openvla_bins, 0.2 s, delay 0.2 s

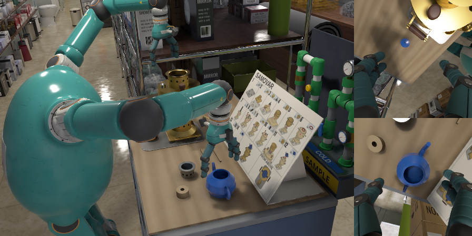R 130 139 1039, 6 88 47, 76 -34 55, 114, tips 0 -66 146, 12 65 147, -12 65 147. L -52 -248 1417, 8 88 47, -69 39 -61, 104, tips 0 61 145, 12 -60 146, -12 -60 146. Base. Camera 727, -7 -88 -46

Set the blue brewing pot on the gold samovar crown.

128 128 128 128 129 129 239 128 128 128 128 128 128 128 128 128 118 131 164 127 128 128 212 128 128 128 128 128 128 128 128 128 128 128 128
